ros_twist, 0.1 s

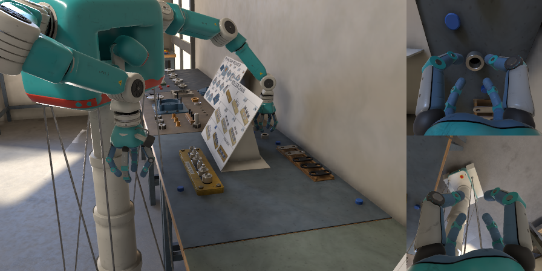R 293 -239 201, -1 0 -100, -90 -43 1, 44, tips 0 -29 123, 29 0 123, 0 29 123, -29 0 123. L 332 667 49, 0 0 -100, 7 100 0, 47, tips 0 31 123, 31 0 123, 0 -30 123, -31 0 123. Base. Camera 842 -892 597, -44 83 -34, 88 47 -1

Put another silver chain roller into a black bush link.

right_twist: {linear: {x: 0.000, y: 0.000, z: 0.000}, angular: {x: 0.00, y: 0.00, z: 0.00}}
right_gripper: {position: 0.044}
right_thumb: {thumb_x: 0.000, thumb_y: 0.000, thumb_z: 0.000}
right_index: {index_x: 0.000, index_y: 0.000, index_z: 0.000}
right_middle: {middle_x: 0.000, middle_y: 0.000, middle_z: 0.000}
right_ring: {ring_x: 0.000, ring_y: 0.000, ring_z: 0.000}
left_twist: {linear: {x: 0.000, y: -0.005, z: -0.073}, angular: {x: 0.00, y: 0.00, z: 0.00}}
left_gripper: {position: 0.048}
left_thumb: {thumb_x: 0.000, thumb_y: 0.000, thumb_z: 0.000}
left_index: {index_x: 0.000, index_y: 0.000, index_z: 0.000}
left_middle: {middle_x: 0.000, middle_y: 0.000, middle_z: 0.000}
left_ring: {ring_x: 0.000, ring_y: 0.000, ring_z: 0.000}
cmd_vel: {linear: {x: 0.000, y: 0.000}, angular: {z: 0.00}}
